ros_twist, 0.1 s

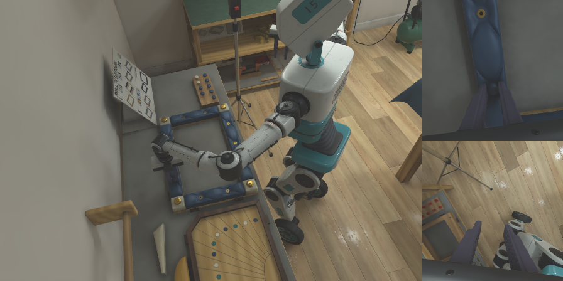R 332 -307 178, 0 0 -100, -98 -19 -1, 44. L 425 568 50, 0 0 -100, -69 -72 1, 22. Base. Camera -253 1059 1242, 42 -49 -76, -83 -55 -10

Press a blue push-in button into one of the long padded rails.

right_twist: {linear: {x: 0.000, y: 0.000, z: 0.000}, angular: {x: 0.00, y: 0.00, z: 0.00}}
right_gripper: {position: 0.044}
left_twist: {linear: {x: 0.000, y: 0.000, z: 0.000}, angular: {x: 0.03, y: -0.01, z: 0.01}}
left_gripper: {position: 0.038}
cmd_vel: {linear: {x: 0.000, y: 0.000}, angular: {z: 0.00}}
